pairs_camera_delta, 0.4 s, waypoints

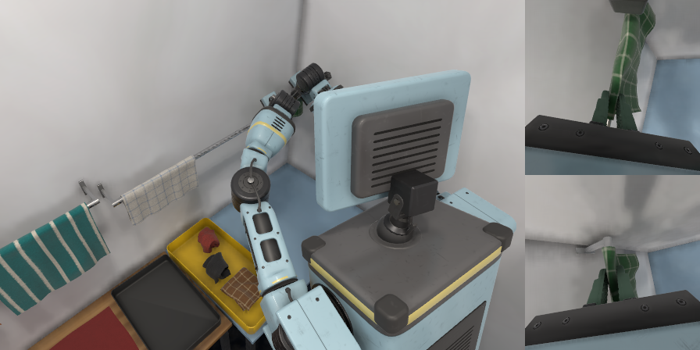R 141 -305 1268, -7 5 100, 61 79 0, 16. L 23 -217 1174, -20 -5 98, 50 85 15, 14. Base. Camera 1099, 2 -72 -70

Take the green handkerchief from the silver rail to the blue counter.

R: position x=+4 y=+0 z=-4 rotation rx=-0.8 ry=+0.3 rz=-0.3 grip=-5 | L: position x=+3 y=+0 z=-4 rotation rx=+0.0 ry=-0.1 rz=+0.0 grip=-3 | base forward=+0 left=+0 turn_left=+0.0
